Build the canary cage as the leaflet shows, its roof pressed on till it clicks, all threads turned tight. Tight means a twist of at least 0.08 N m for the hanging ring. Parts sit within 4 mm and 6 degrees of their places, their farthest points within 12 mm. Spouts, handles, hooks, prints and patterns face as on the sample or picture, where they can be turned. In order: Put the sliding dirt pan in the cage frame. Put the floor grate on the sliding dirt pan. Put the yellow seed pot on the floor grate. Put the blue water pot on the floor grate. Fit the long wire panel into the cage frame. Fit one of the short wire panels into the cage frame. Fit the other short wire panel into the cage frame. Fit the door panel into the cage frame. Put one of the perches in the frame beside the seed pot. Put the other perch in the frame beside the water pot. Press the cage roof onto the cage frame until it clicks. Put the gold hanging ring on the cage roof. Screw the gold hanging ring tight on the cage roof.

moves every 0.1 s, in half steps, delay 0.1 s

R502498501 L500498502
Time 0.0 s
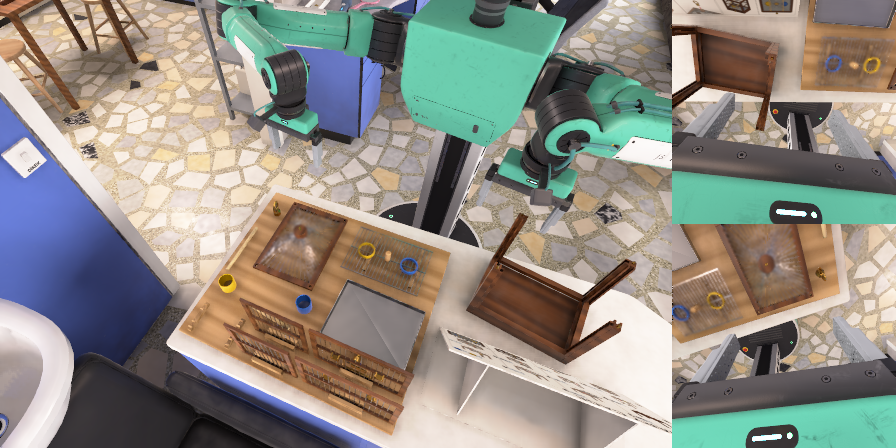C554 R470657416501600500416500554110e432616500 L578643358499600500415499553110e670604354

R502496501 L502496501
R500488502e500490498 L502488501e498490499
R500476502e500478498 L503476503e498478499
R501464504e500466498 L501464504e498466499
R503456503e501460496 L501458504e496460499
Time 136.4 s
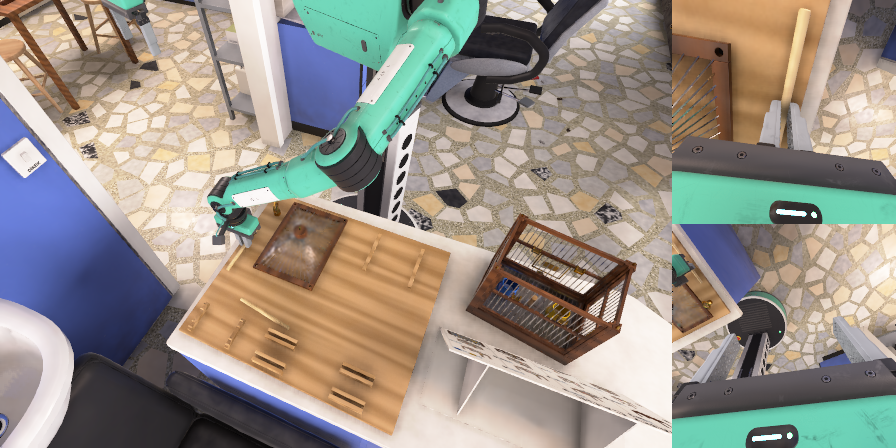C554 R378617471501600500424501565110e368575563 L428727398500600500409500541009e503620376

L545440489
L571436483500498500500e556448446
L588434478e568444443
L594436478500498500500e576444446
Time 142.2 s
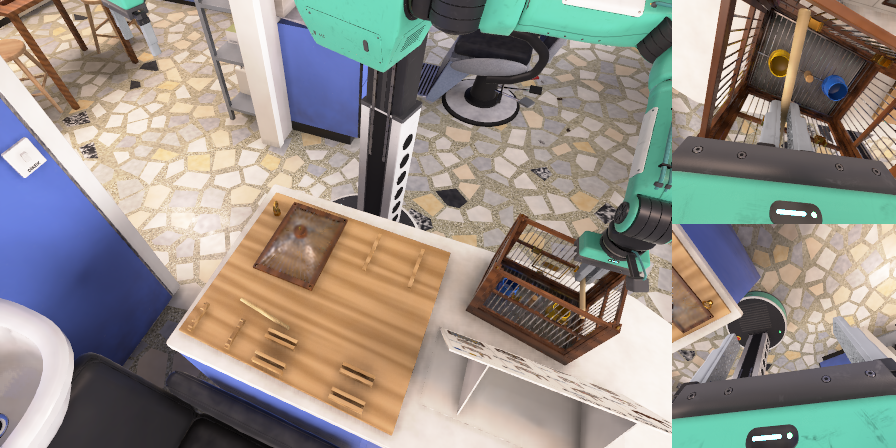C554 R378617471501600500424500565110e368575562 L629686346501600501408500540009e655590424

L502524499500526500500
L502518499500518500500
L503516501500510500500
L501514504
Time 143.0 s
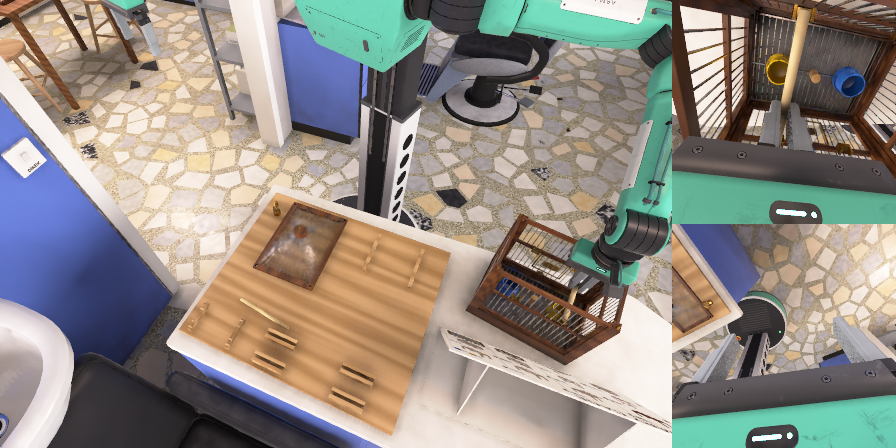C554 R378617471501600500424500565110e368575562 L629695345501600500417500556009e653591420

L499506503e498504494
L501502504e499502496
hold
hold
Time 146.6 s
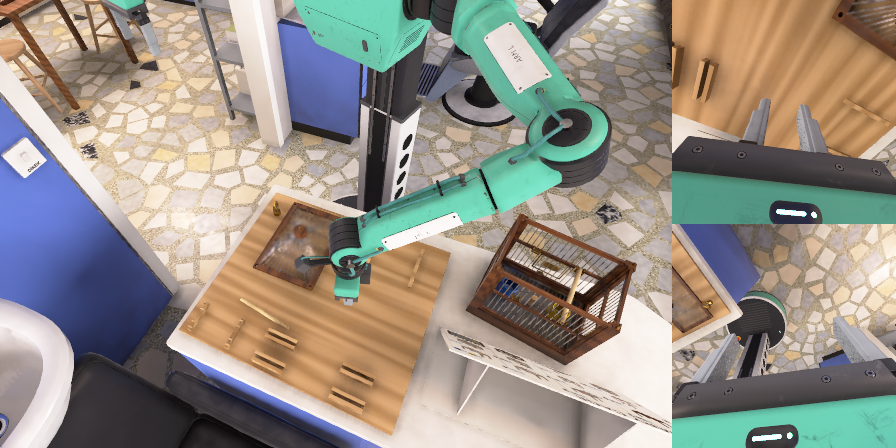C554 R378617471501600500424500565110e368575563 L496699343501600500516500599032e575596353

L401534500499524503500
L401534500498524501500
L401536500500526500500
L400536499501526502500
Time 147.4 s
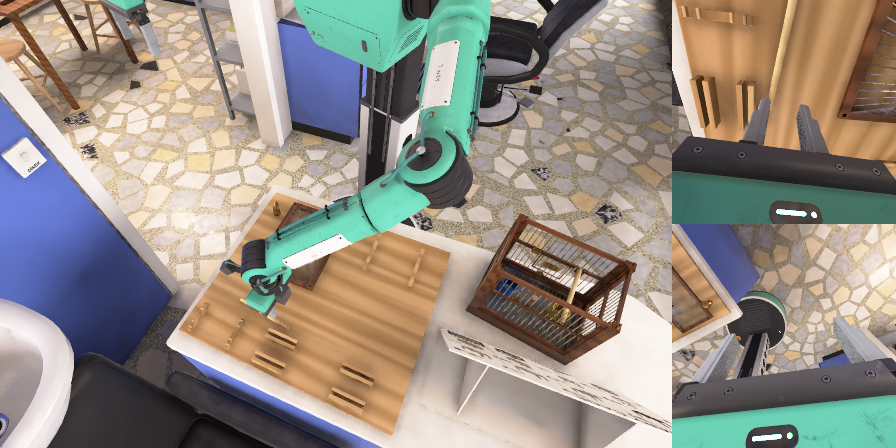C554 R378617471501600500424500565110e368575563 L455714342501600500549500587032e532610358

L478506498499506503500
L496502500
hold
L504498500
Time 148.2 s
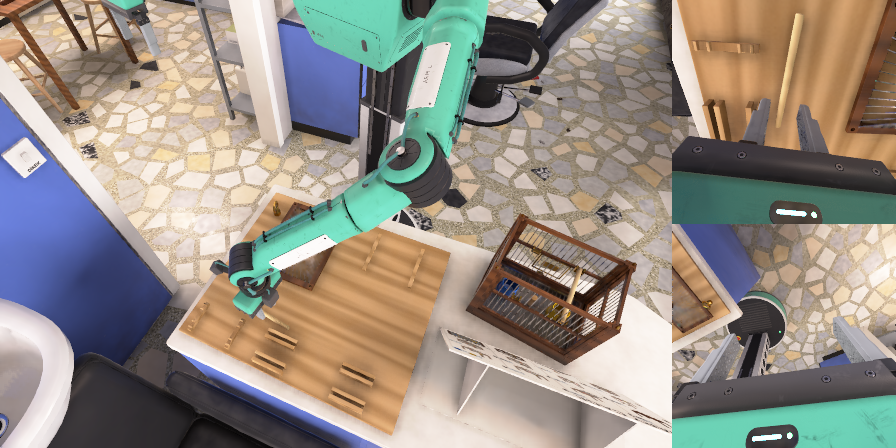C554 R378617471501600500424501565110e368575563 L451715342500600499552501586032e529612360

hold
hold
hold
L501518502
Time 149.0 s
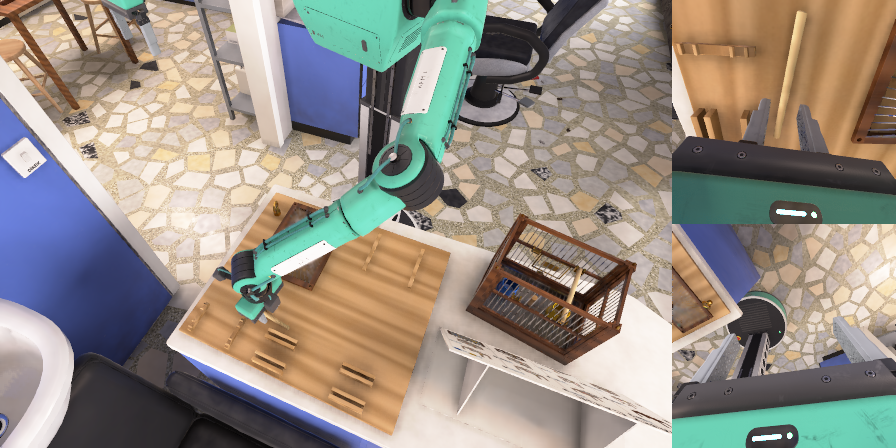C554 R378617471501600500424501565110e368575563 L451724342501600500552499586032e526618363

L503526501
L503512501
hold
hold
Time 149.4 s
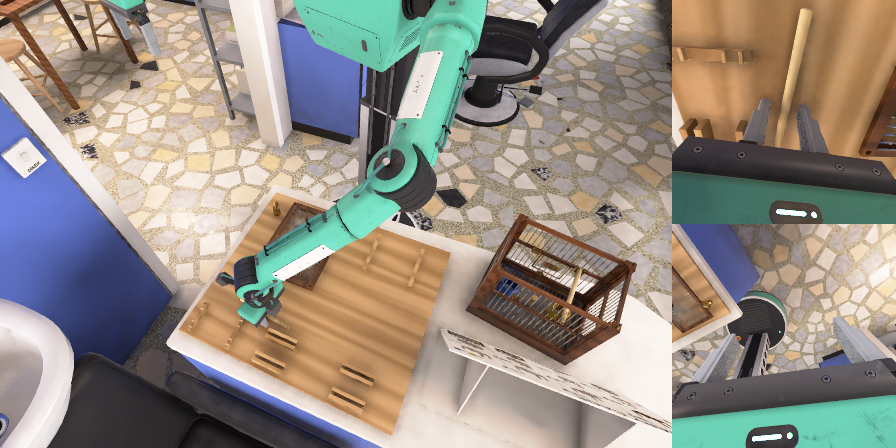C554 R378617471501600500424501565110e368575563 L451728342501600500552500586032e525621364

L503498501501500502496
hold
L503498501500500500472
hold
hold
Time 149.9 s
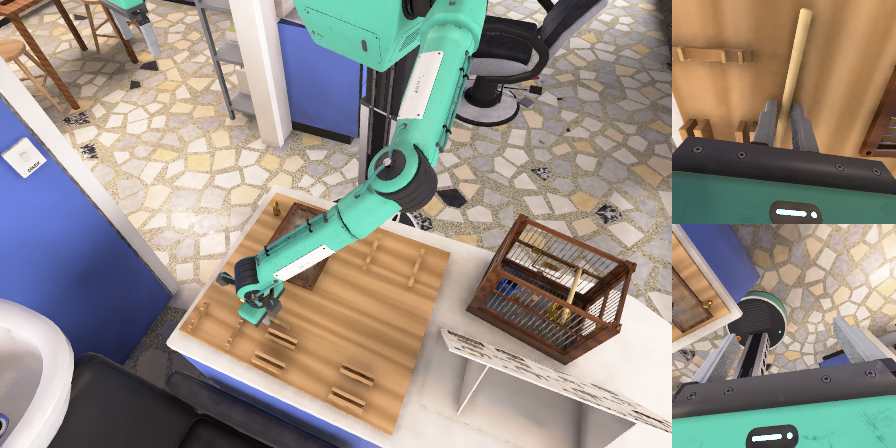C554 R378617471501600500424501565110e368575563 L451728342500600500552500586009e525621364

hold
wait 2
L506478500e502482493
L512454502
L531434503500494500500
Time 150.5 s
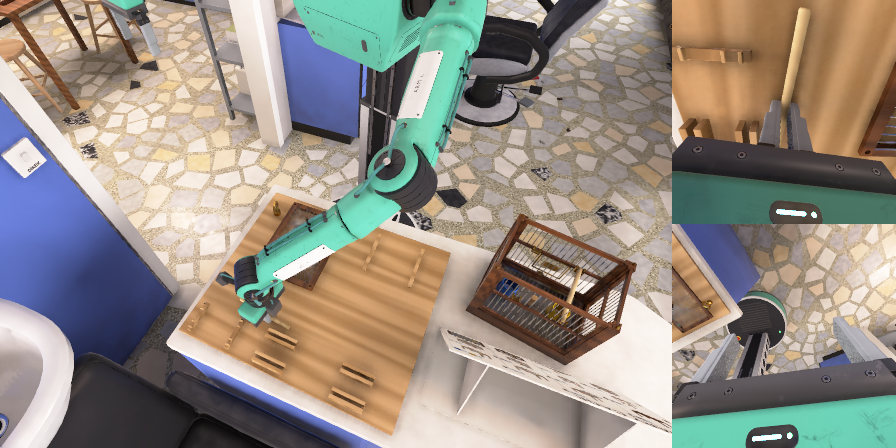C554 R378617471501600500424501565110e368575563 L451725342500600500552500586009e527617362

L554428506500488500500
L580434507500484500500
L596448509500480500500e590452471
L603456511502478499500e593456478
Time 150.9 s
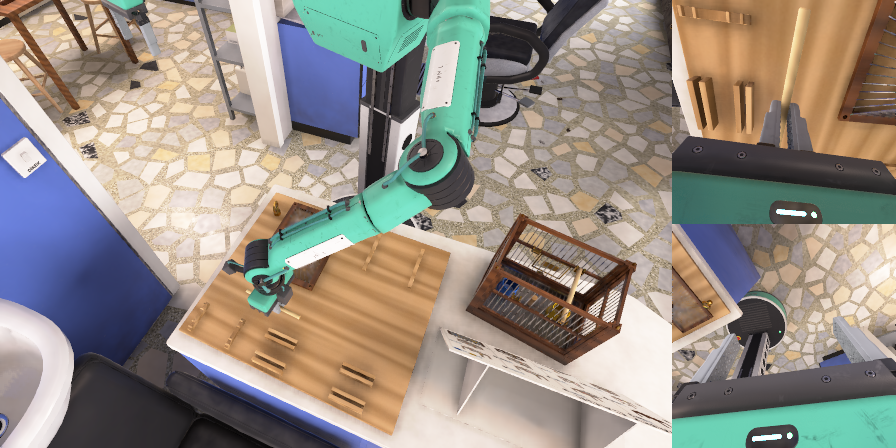C554 R378617471501600500424501565110e368575563 L464712343500600499543501590009e545606354

L601458511502478499500e595462486
L601458510502478499500e596466492
L601456510500478500500
L601456511500478500500
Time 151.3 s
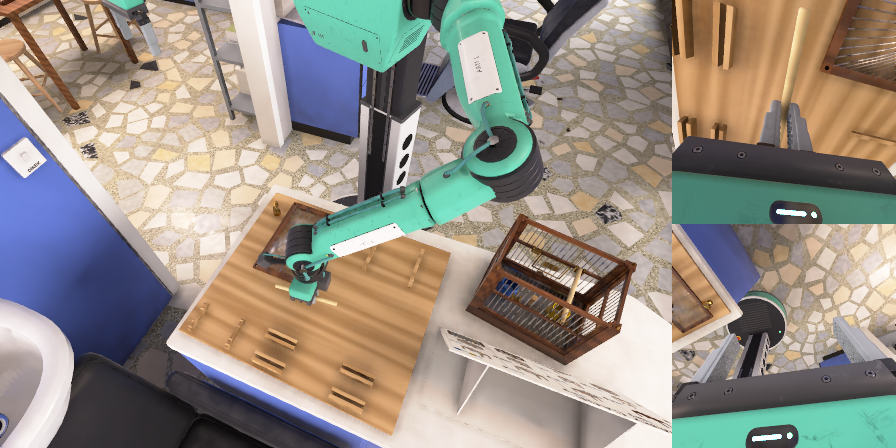C554 R378617471501600500424501565110e368575563 L485703346500600500528500596009e567597352

L602458513501478497500
L601458511501478497500
L601458510500478500500
L601456510500480500500e599472532
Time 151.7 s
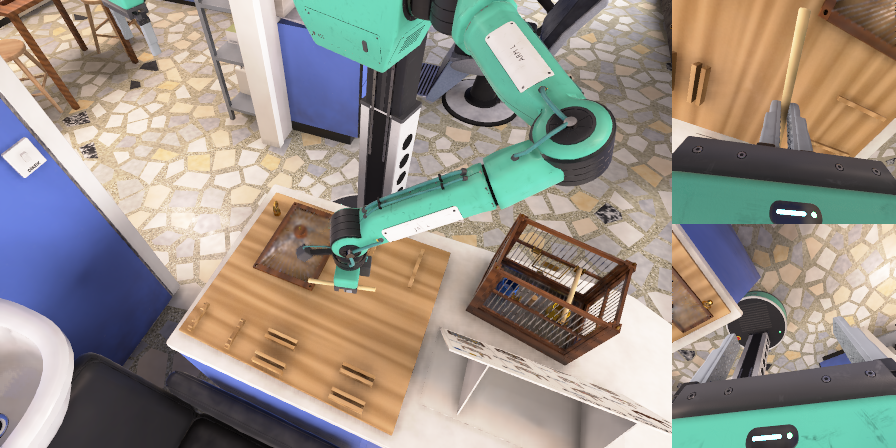C554 R378617471501600500424500565110e368575563 L507694348500600500512500599009e591592357

L600456512500480500500
L600458512500478500500
L600458512501478497500
L599456510501478497500
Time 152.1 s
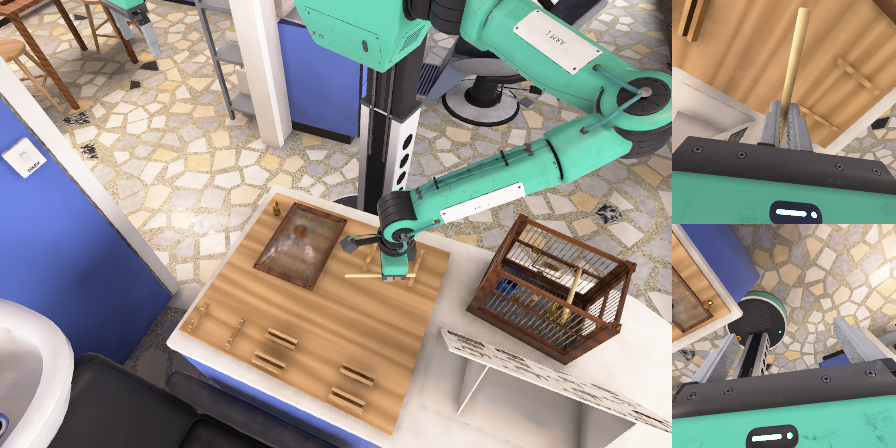C554 R378617471501600500424500565110e368575563 L529684350500600499496501600009e613587368

L599458510500478500500
L600458512500478500500
L600458512499478498500
L600460512499480498500
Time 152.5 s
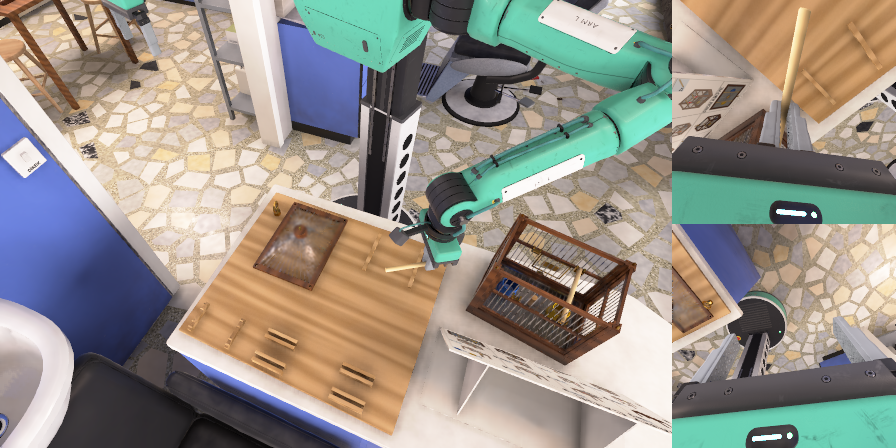C554 R378617471501600500424500565110e368575562 L550675352500600500479500598009e634587385

L601464511500480500500
L604474513500478500500e565508599
L606484512500476500500e553512595
L606492512499476498500e545510592
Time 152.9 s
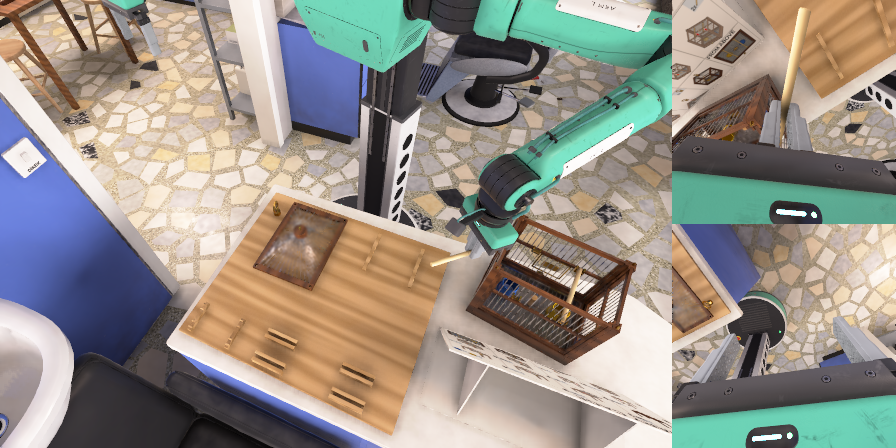C554 R378617471501600500424500565110e368575562 L575669355500600499462500592009e648588407

L608496513499476498500
L608498513500476500500
L604500513500476500500
L592504511499480498500e518502566
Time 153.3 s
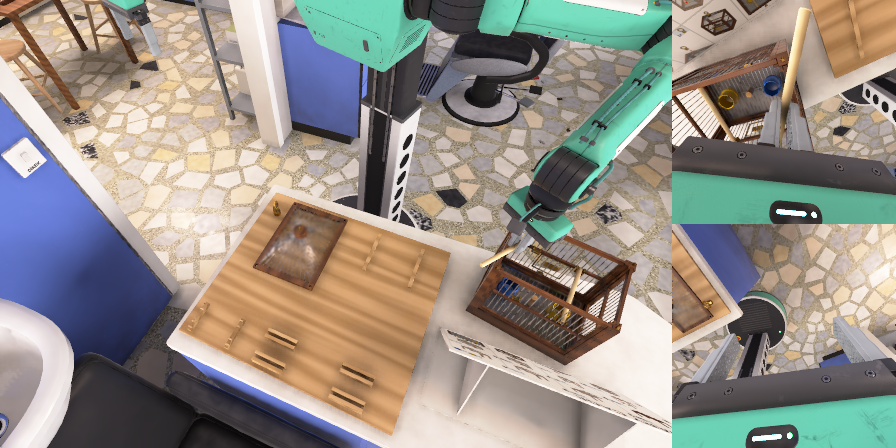C554 R378617471501600500424500565110e368575562 L595669357500600500447500585009e655588426

L578510508499484498500e512506551
L550524506500490500500
L523532504500494500500
L508524503
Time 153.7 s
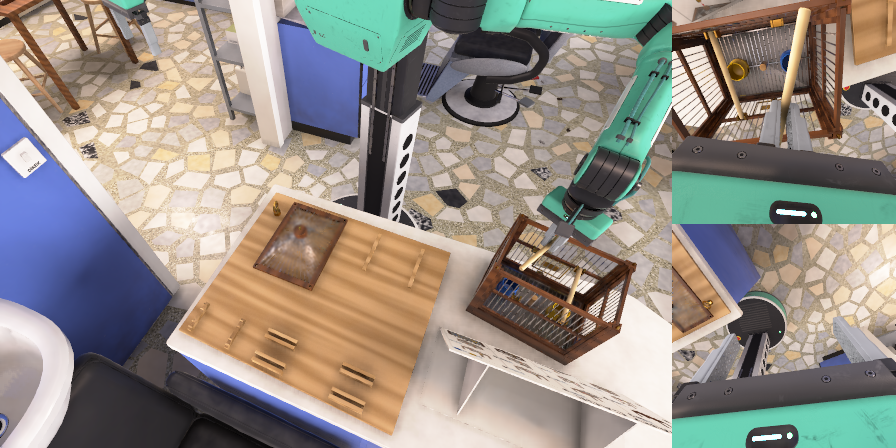C554 R378617471501600500424500565110e368575562 L609673358500600500439500579009e657589433

hold
hold
hold
hold
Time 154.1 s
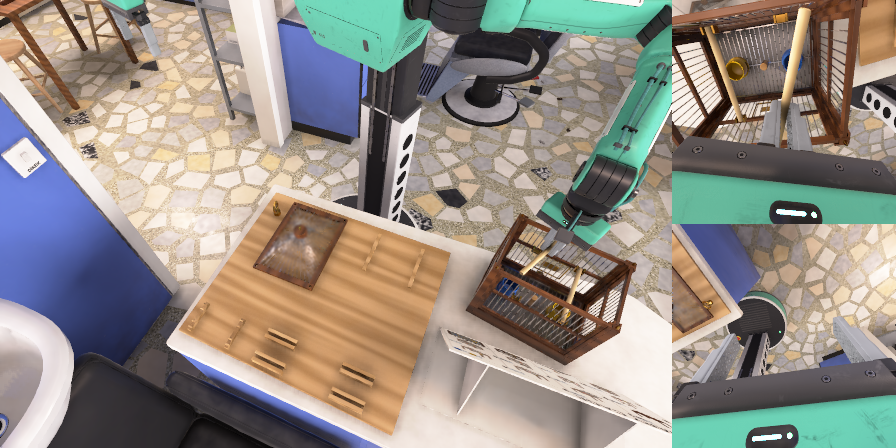C554 R378617471501600500424500565110e368575562 L610675358501600499438501579009e657589433

hold
L498498501
L496498501
hold
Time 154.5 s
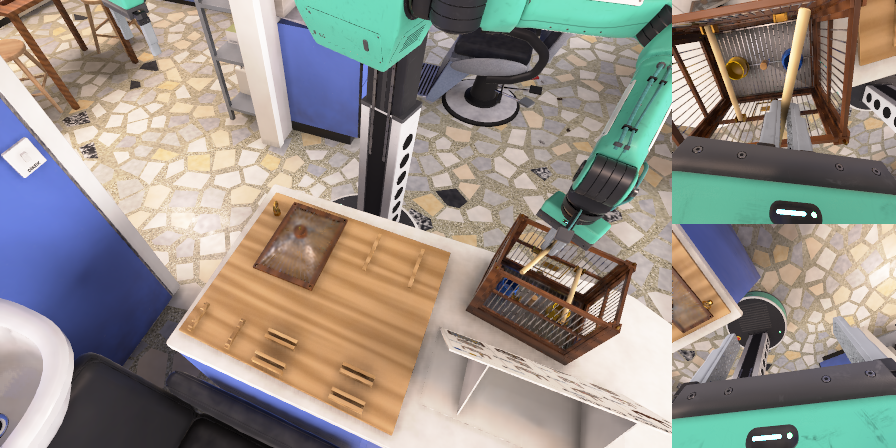C554 R378617471501600500424500565110e368575562 L610675358501600499438501579009e657589433

hold
hold
L501514504502500499500
L500530506
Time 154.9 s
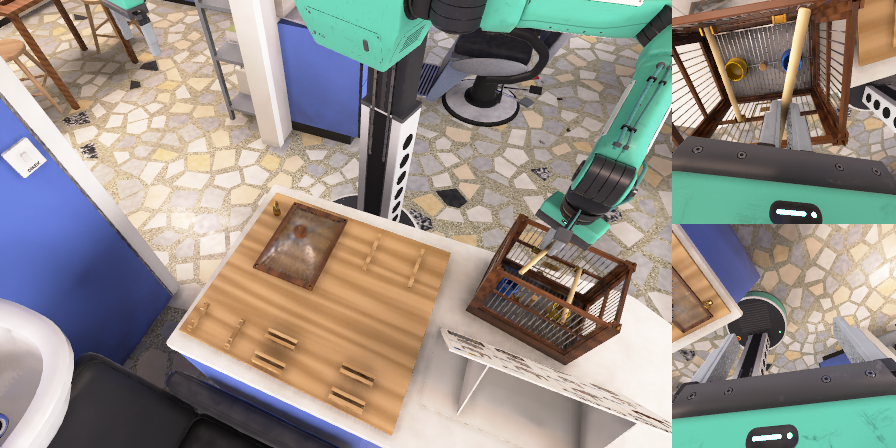C554 R378617471501600500424500565110e368575562 L609676359501600500438500579009e657589432

L500536504499498498500e497506486
L501534502499492498500e497510488
L499530503500484500500
L498528505500478500500
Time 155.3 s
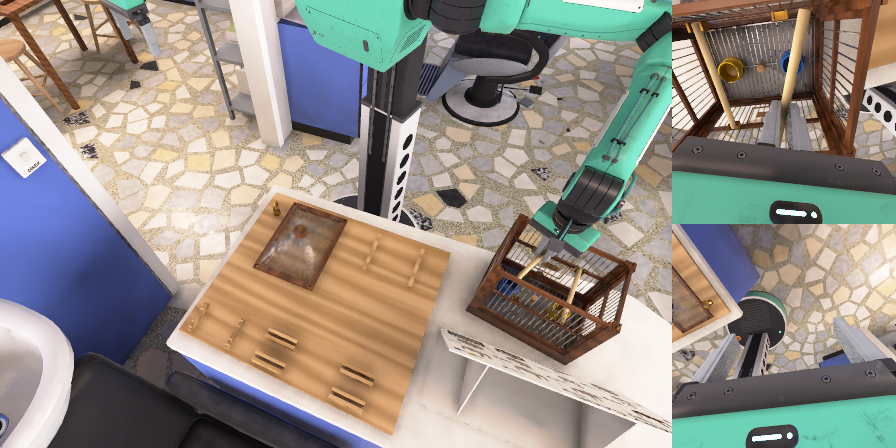C554 R378617471501600500424500565110e368575562 L609684359502600500434501575009e656590429

L498530507498472501500
L498530505498470501500
L498524505500476500500
L497518503500482500500e497512493
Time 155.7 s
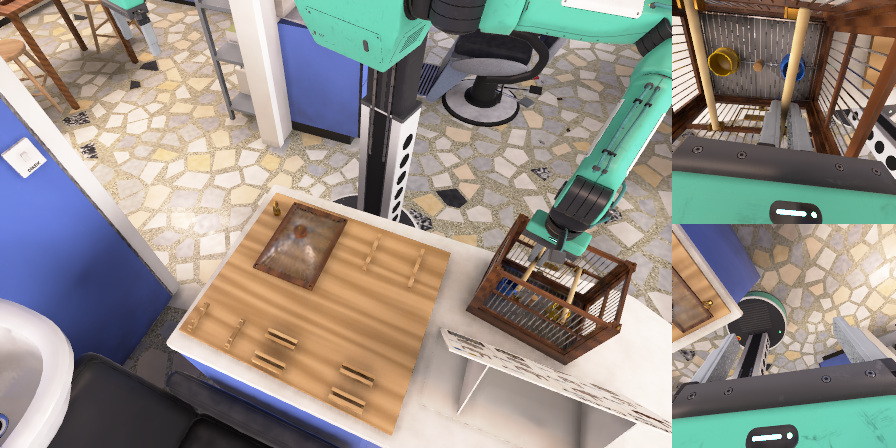C554 R378617471501600500424500565110e368575562 L609690360501600500420501561009e655591426

L499516503500488500500
L501514504
L501514504
L501514502
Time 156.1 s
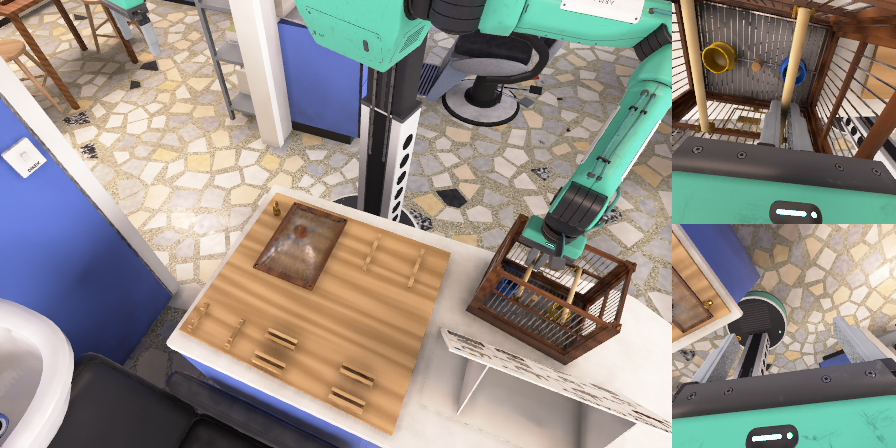C554 R378617471501600500424500565110e368575562 L609694360501600501417501556009e655592425

L501514502
L501512502
L499508503
hold
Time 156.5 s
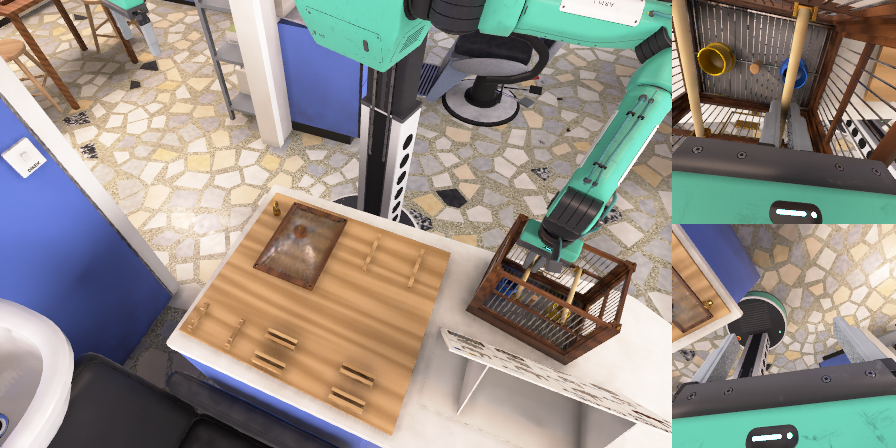C554 R378617471501600500424500565110e368575562 L608697360501600500417501556009e654592423

hold
hold
L501498502500500500519
hold
hold
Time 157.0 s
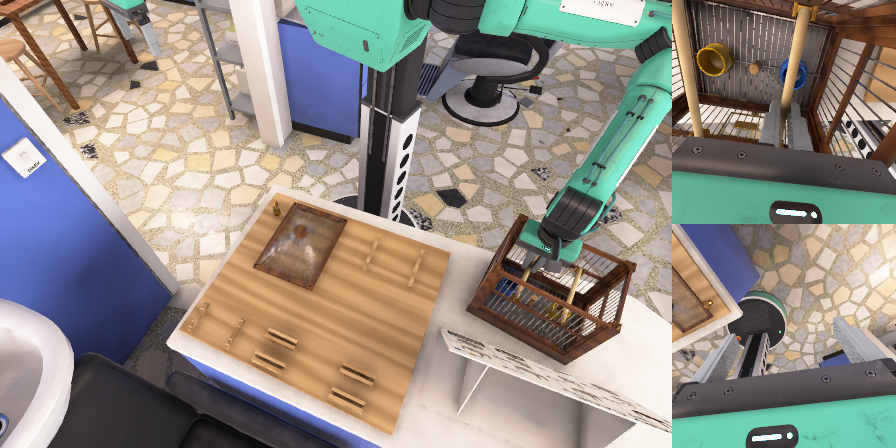C554 R378617471501600500424500565110e368575562 L608697360501600500417501556027e654592423

hold
L501496502
L501476502
L501452504e508496527
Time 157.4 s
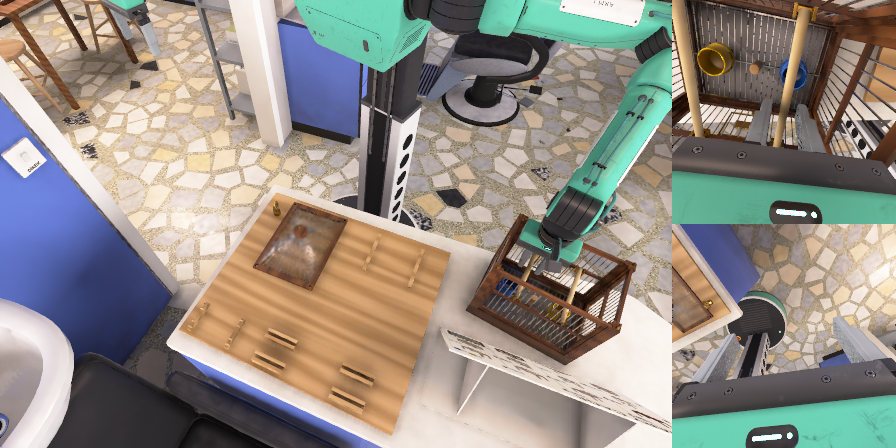C554 R378617471501600500424500565110e368575562 L608695359501600500417501556028e655592424

L501426504e510494535
L497406503500500500534e508496536
L481402507500506500500e507492529
L464414512500510500500e503494512
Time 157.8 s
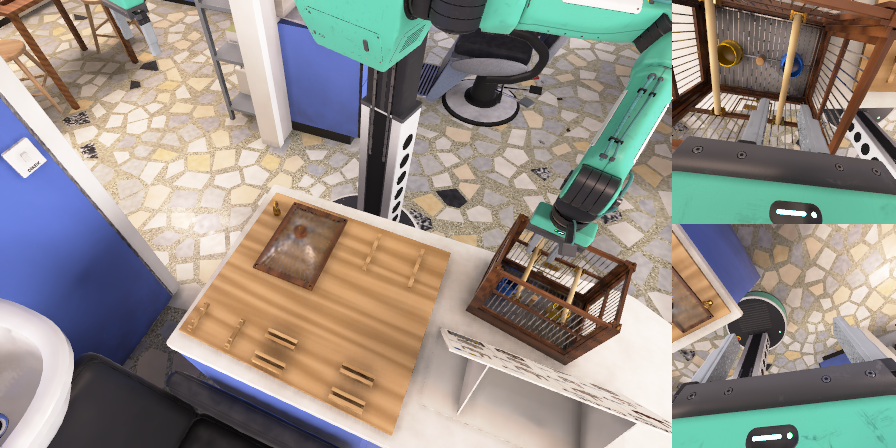C554 R378617471501600500424500565110e368575562 L606674361501600500419501558062e657591432

L435444520500518500500e496496484
L411474525500526500500e490498459
L398494530501528502500e485496441
L396500531501528502500e481494430
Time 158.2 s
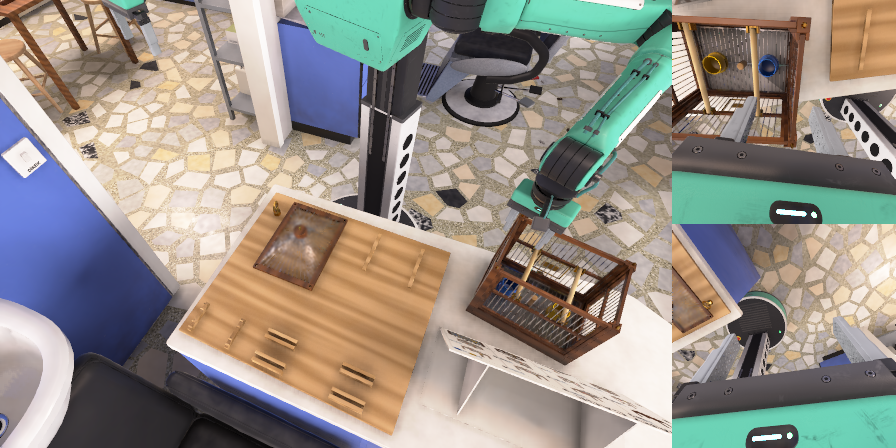C554 R378617471501600500424500565110e368575562 L590669365501600500429501570062e655590426

L397506532501530502500e472498419
L397514534500530500500e466496408
L399522532500530500500e455496397
L400526531501530502500
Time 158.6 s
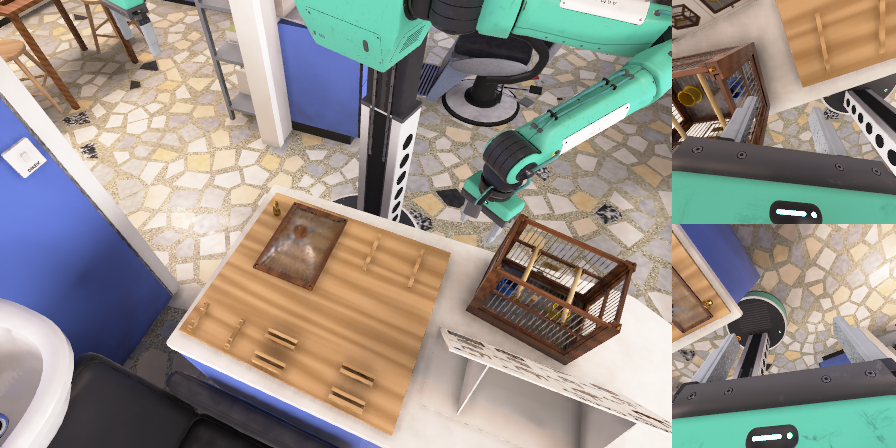C554 R378617471501600500424500565110e368575562 L567672371501600500446501584062e648589406

L400528529501528502500
L399530532501528502500
L400530531501528502500
L400530531500528500500
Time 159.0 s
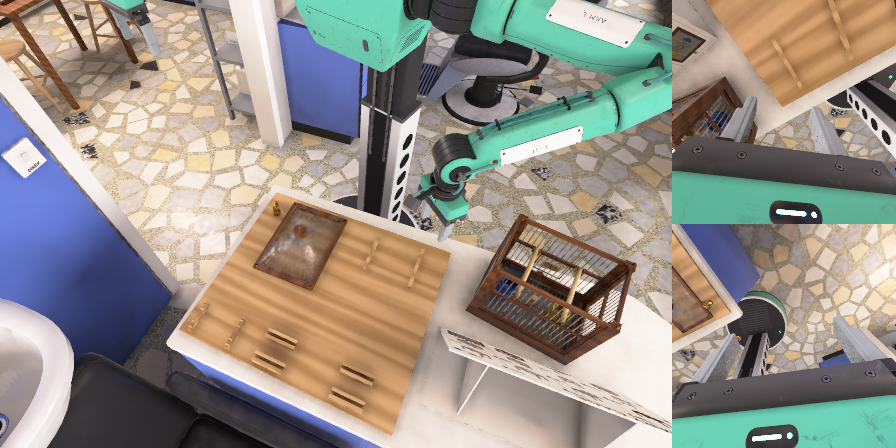C554 R378617471501600500424500565110e368575562 L542680378501600500468500595062e630587381

L400528531500528500500
L400528531501528502500e372506411
L400528531501528502500e366506422
L402528528501530502500
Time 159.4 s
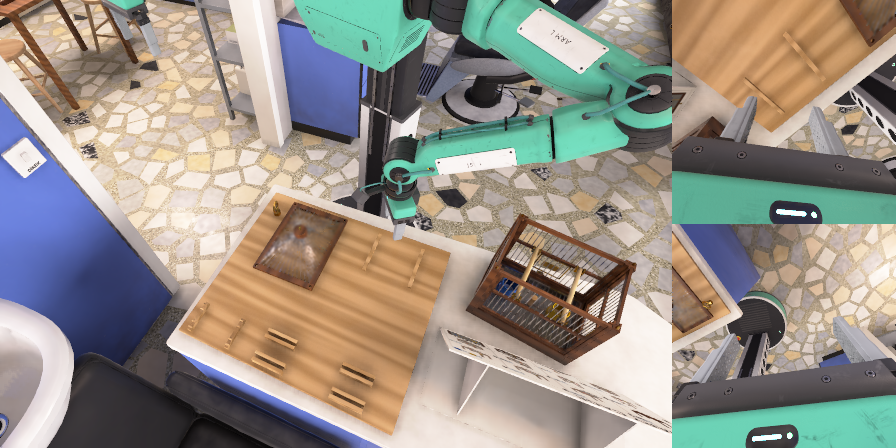C554 R378617471501600500424500565110e368575562 L523686383501600500486500599062e602588361

L400530531501530502500
L402530530501528502500
L402528530501528502500e369524474
L402528530500528500500e370522483
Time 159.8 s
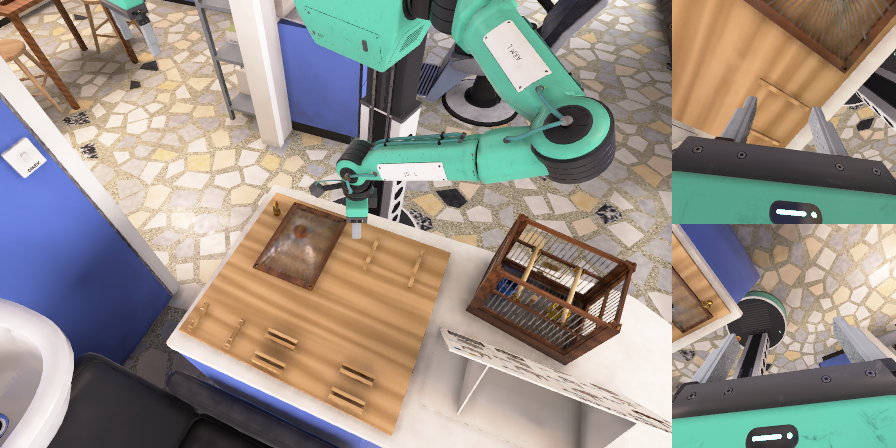C554 R378617471501600500424500565110e368575563 L501693389501600500507500600062e574594353

L402528530500528500500e374522492
L402530530501528502500e380526502
L403528528499528503500e392526509
L412526527499526503500e400520514
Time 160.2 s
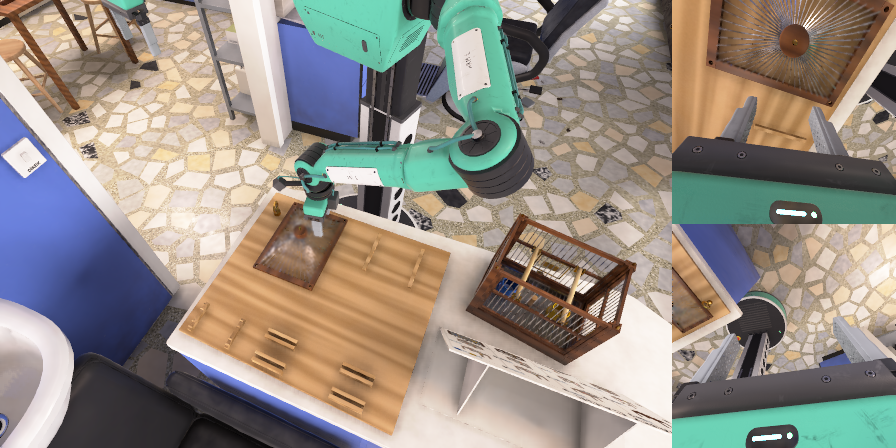C554 R378617471501600500424500565110e368575563 L477700396501600500531500595062e548599353

L431520521501520502500
L452514515501514502500
L477506507
hold
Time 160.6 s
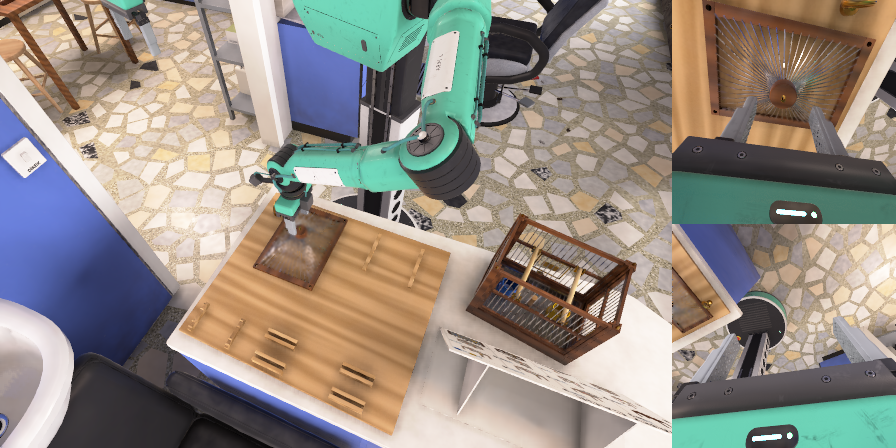C554 R378617471501600500424501565110e368575563 L468703399500600500539500592062e536602355

hold
hold
hold
hold
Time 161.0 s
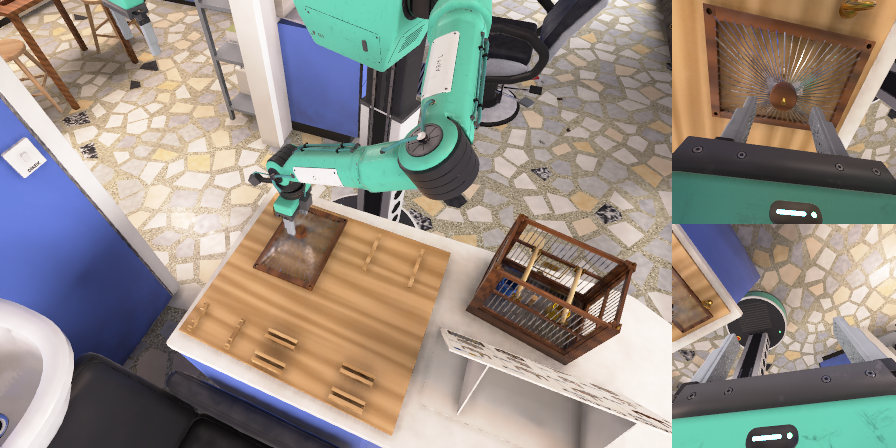C554 R378617471501600500424500565110e368575563 L468703399500600500539500592062e536602355

L503500501500502500500
L504500500
L504498500500500500500
L504498499
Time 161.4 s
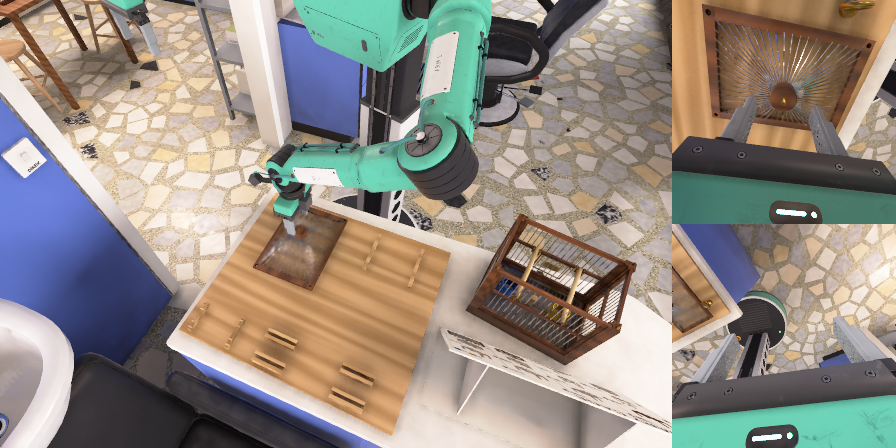C554 R378617471501600500424501565110e368575563 L468703399500600500539500592062e536602355

hold
hold
L504516500
L506532500498500501500
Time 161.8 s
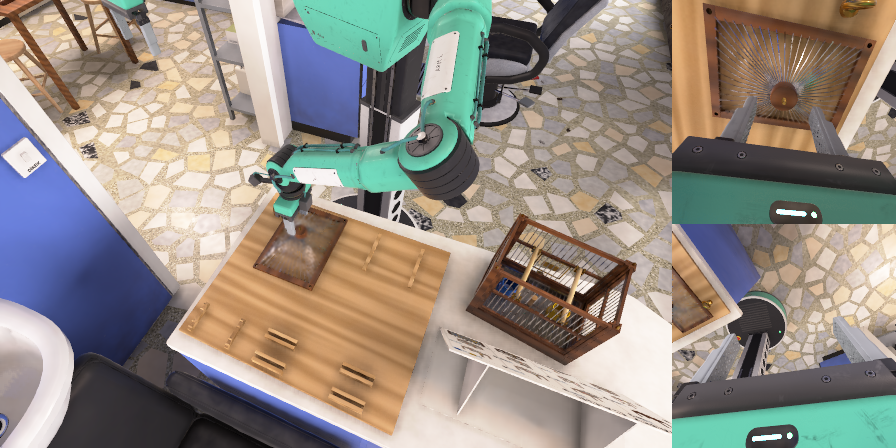C554 R378617471501600500424501565110e368575563 L468705398500600500539500592062e536602356

L506540500
L504540499
L502532499
L503524501
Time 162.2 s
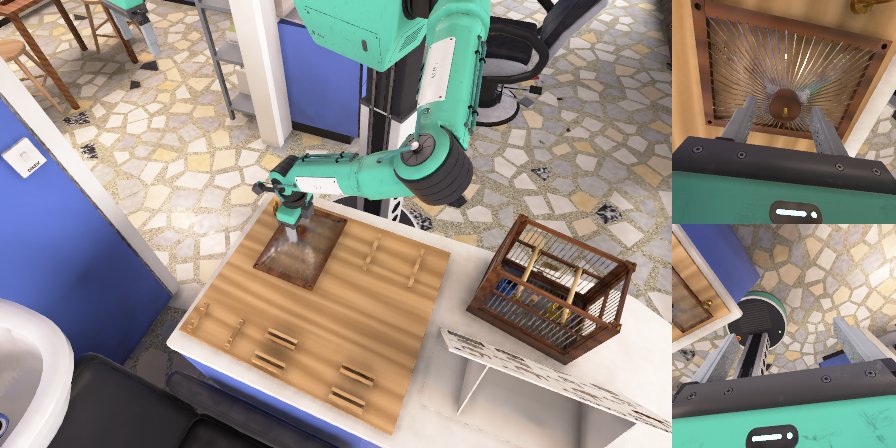C554 R378617471501600500424501565110e368575563 L468713398500600500539500592062e535608357

hold
L504502500
hold
L503500501500500500460
L503500501500500500460
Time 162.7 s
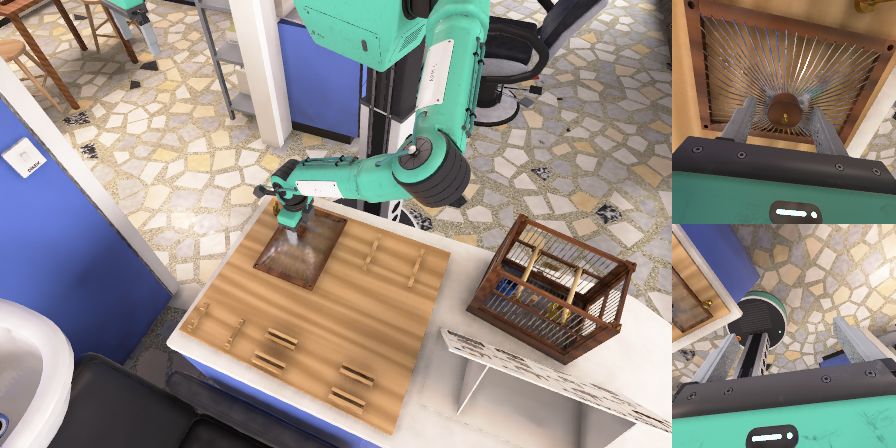C554 R378617471501600500424501565110e368575563 L468714398500600499539501592062e535609357

L503498501500500500460
L502498499500500500463
hold
hold
hold
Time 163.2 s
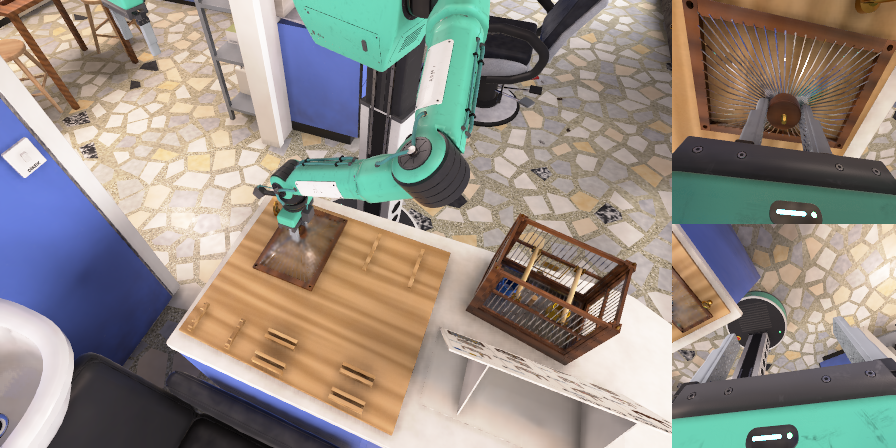C554 R378617471501600500424501565110e368575563 L468714398500600500539500592036e535609357

hold
L504476500
L504450500e504464490
L510424498498498501500
L521408494500494500500
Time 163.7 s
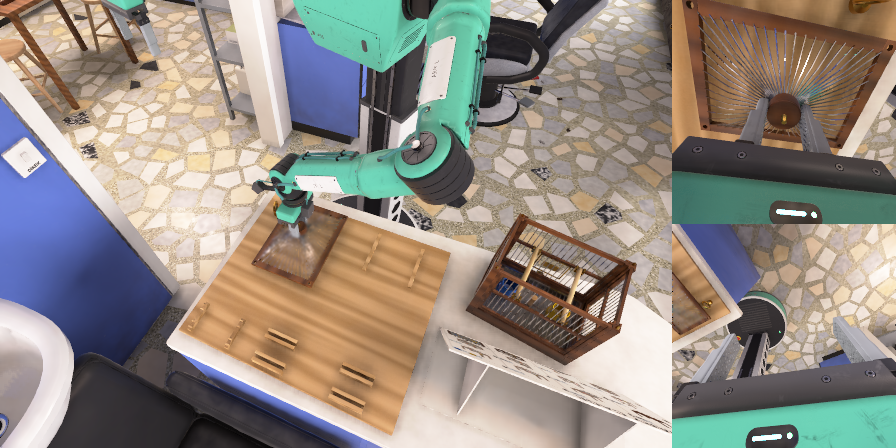C554 R378617471501600500424501565110e368575563 L469705398500600499539501592036e536603355

L544408487500488500500
L568422477500482500500
L586436472500478500500e600458486
L593446469500476500500e605458493
